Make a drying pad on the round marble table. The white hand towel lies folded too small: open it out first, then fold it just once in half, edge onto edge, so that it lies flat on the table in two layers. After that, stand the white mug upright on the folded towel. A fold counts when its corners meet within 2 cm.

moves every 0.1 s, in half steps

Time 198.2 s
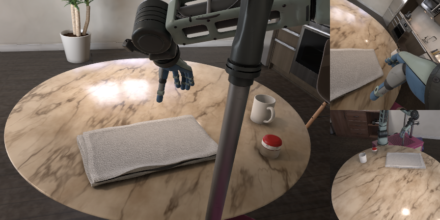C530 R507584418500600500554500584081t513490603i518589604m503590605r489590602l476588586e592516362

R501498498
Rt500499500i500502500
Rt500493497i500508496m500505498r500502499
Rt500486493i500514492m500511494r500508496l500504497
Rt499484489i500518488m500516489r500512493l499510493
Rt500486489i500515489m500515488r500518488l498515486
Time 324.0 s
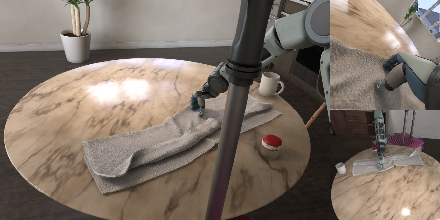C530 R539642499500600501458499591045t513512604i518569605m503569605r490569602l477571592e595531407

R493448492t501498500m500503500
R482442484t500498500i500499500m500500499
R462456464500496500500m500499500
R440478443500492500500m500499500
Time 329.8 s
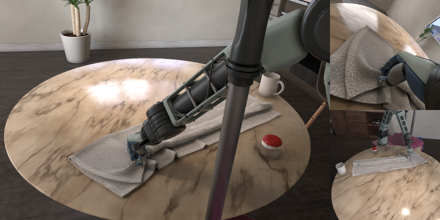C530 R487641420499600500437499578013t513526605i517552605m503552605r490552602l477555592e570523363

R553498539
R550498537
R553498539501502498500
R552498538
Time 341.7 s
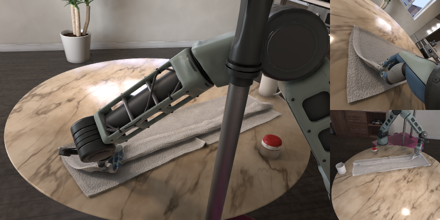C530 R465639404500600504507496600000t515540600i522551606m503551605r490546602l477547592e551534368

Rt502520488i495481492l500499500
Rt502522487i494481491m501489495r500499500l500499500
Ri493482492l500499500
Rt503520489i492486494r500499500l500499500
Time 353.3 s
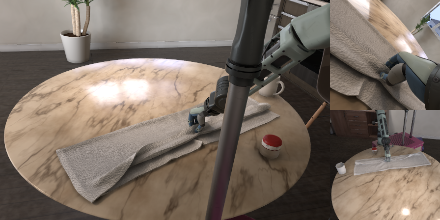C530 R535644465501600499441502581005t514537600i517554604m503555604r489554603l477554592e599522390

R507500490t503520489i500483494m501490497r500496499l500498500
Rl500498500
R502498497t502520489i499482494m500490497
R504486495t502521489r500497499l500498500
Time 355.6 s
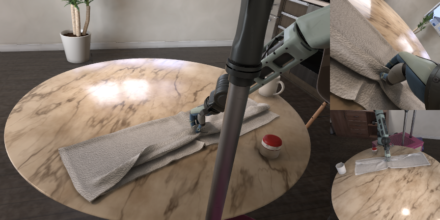C530 R535644465503600496441505580003t513537601i513552605m503553605r489548602l477548592e603523393

R498504503t501500500i503494498m501498499r500505500l500506500
R495502504t500486503i503504500m500504500r500508500l500510500
R495502504t499487503i502502500m500502500l500506500
R495502504t498482502i502509500m500508500r500510500l501508500
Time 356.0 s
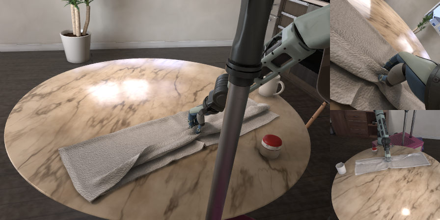C530 R534644466503600496441505580014t514528604i517554605m503555605r489554602l477556592e603524394

R495502504t499488501i502506500m500504500r500505500l500503500
R495502504t499483500i502513500m500511500r500508500l500509500
R498502503t499490500i501508500m500506500r500502500l500504499
R498500503t500485499i500514500m500512500r500507500l500508499
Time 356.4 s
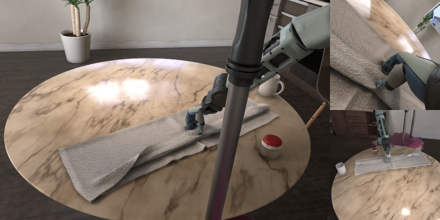C530 R533644467503600496441505580036t512513604i519563605m503562605r489562602l477564592e602524395

R495500504t500489499m500510500r500504500
R494500505t500487498i500514499m500515499r500508500l500506500
R495500504t500488499i500514499m500514499r500508500l500508500
R495500504t500490499i499512499m500513499r500507500l501504501
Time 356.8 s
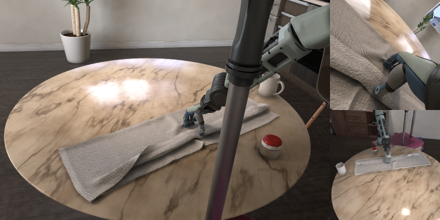C530 R532644468503600496441505580063t512500603i519576604m503575604r489570602l477572592e602525397

R495500504t500495500
Rt500497500i499491501m500497501r500496500l500496500
R500496500t501515503i499480501m500489502
R500478500t501530501i499473499m500485500
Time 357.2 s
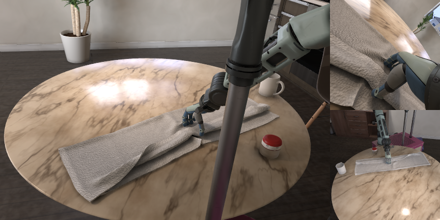C530 R532644469503600496441505580070t512495603i518577605m503578604r489572602l477571592e602525397

R500460497t501531501i500474496m500482499r500496500l500498500
R496450495t501525497i500481496m500484498r500489500l500490500
R492446491t500495499i501509502m500499501r500496500l500496500
R478454479502494501500t499490500i500514504m500503502r500497500l500498500
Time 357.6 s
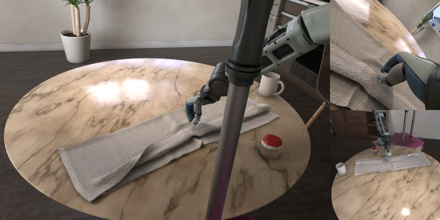C530 R531634468503600496441505580015t513527604i517550603m503558604r489562602l477564592e608523394

R461464462502490501500t499488501i500514503m500506502r500502500l500502500
R443476446502486501500i500505500
R430486434503482502500m500501500
R424490427503480502500
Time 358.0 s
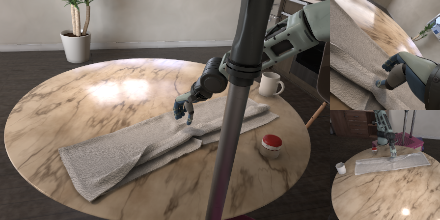C530 R519629458502600498433503574036t512515605i517563605m503564606r489564602l477565592e606521389

R423488426502480501500e480498490
R423488426500480503500e481500496
R426488428502482504500e476500492
R431488432503482502500
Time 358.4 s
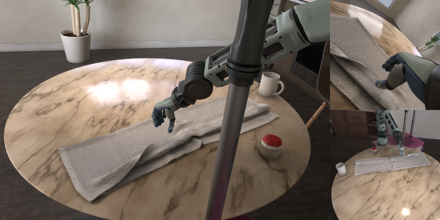C530 R503627442501600499422501563036t512515605i517564605m503563605r489564602l477565592e601521387

R438490439502484501500
R451492452500488503500
R466494468500492503500
R485496484500496500500
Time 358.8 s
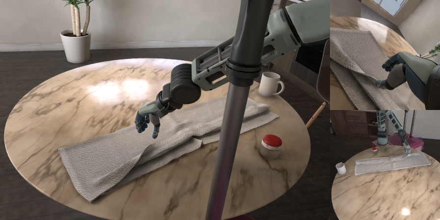C530 R492625431499600500417499555036t512515605i517564605m503563605r489564602l477565592e596521386

R495498494
hold
hold
R502520504
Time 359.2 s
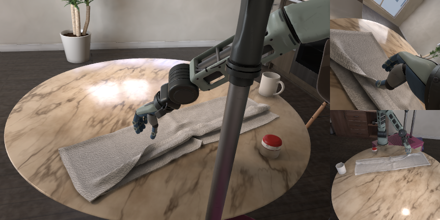C530 R491625431500600500416500555036t512515605i517564605m503563605r489564602l477565592e596521386

R506540509
R506552512
R505550514
R504542508
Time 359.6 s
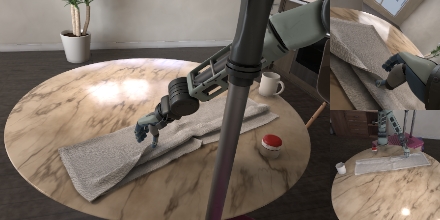C530 R492637434500600500416500555036t512515605i517564605m503563605r489564602l477565592e590523389

R503534502
R502528501
R500522500t500503500i500497500m500497500r500497500l500497500
R501512498t501509499r500494500l500494500
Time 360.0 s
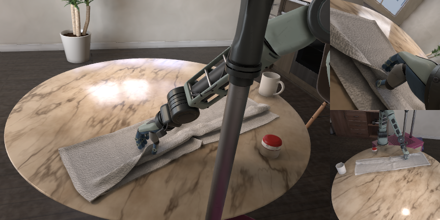C530 R493643434500600500416500555034t512516605i517562605m503562605r489563602l477564592e584524387

R502502497t500504500m500497500r500496500l500498500
R502498497t500502500r500495500l500495500
R504498495t501514497i500492499m500495499r500496500l500496500
Rt503527490i500486496m500492497r500496500
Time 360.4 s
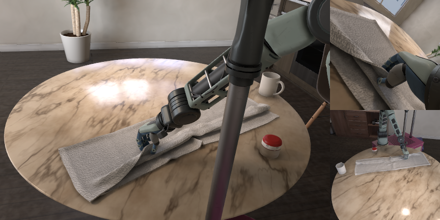C530 R493643434500600500416500555018t513527603i517557605m503558605r489557602l477558592e583524386

R504498495t504533485i500482494m500490496r500497500l500497500
R505498496t503523488i500486495m500491497r500496500l500496500
R505498496t502515492r500496500l500496500
Rt502515492i499487496m501495499r500496500l500496500
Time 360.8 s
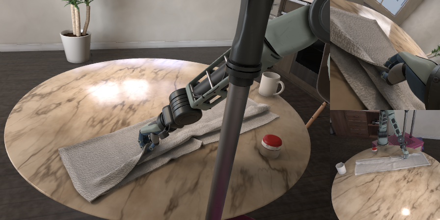C530 R494643433500600500416500555000t515540599i518551603m503550602r489553603l477554592e584524385

R501496496t502516492m501495500r500497500l500497500
R503488492500504500500t502516491i499486495m500494499r500497500l500497500
R507478488500510500500t502518490i499484494m500493498r500497500l500497500
R509472484500514500500r500497500l500497500
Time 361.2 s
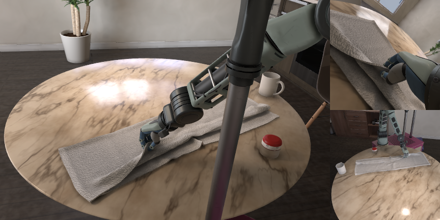C530 R495641432500600500418500558000t515541599i519551604m503548603r489549603l477550592e585522383

R509472484502514501500i498483494
R508476486500512500500t502519489m501494498
R505480486501510498500r500499500l500499500
R503488492i499482493m500493497r500498500l500498500
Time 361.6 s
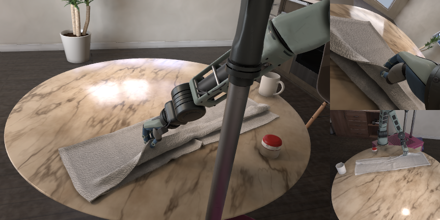C530 R496635429500600501425499566000t514541600i517551605m504548604r489547603l477548592e586520376

R501494496500502500500t502520488
R500498500m500492497
Ri501482493
Rt504521488r500499500l500499500
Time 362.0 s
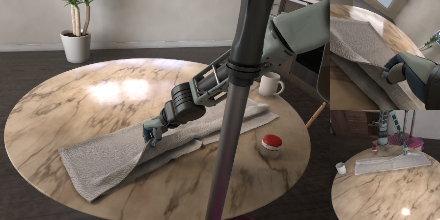C530 R497635429500600501425499566000t514540600i517551605m502547604r489545603l477547592e587520375

Ri501481492
Rm501492496
Rt502522487i498480492r500499500l500499500
hold
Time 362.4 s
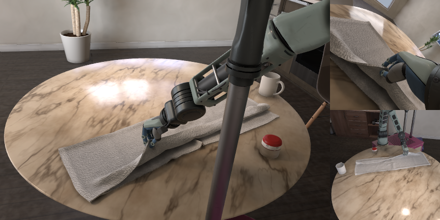C530 R497635429500600501425499566000t517542601i521551605m503544603r489544603l477546592e587520375

Rr500499500l500499500
Rt500522486m501494498r500498500l500498500
hold
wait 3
R511490488500508500500t500523486
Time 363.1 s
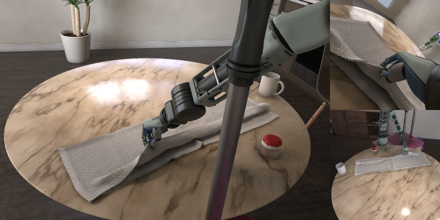C530 R497635429500600500425500567000t518542601i525548605m503543603r489542603l477543592e587520375

R521484481500516500500
R527486477500518500500m501494497
R528498478500520500500i491482492r500499500l500499500
R523512485501520498500e502496484
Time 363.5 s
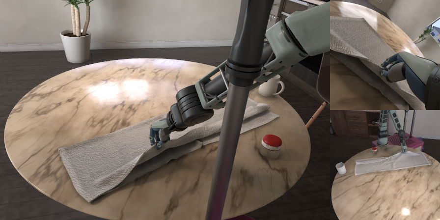C530 R503634424499600500436499577000t516543601i521549606m504543604r489541603l476543592e589517368

R517524490501516498500i493481492
R512528497500510500500t502522486i497479491
R506526495
R504522498500502500500i500478490
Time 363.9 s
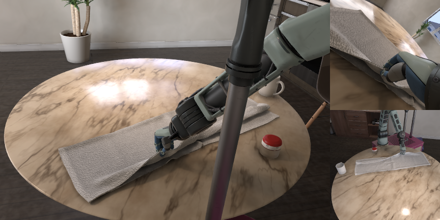C530 R505640424500600501441499581000t515543601i517551606m503543604r489541603l477542592e586518368

R501520498
R501512498
R501504498
hold
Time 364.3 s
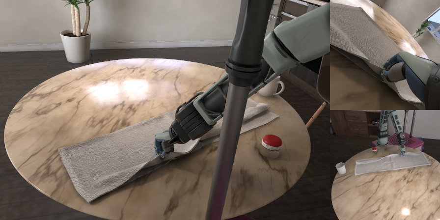C530 R505642424500600501441499581000t516543601i519551606m504543604r489541603l477542592e585519369

hold
hold
hold
hold
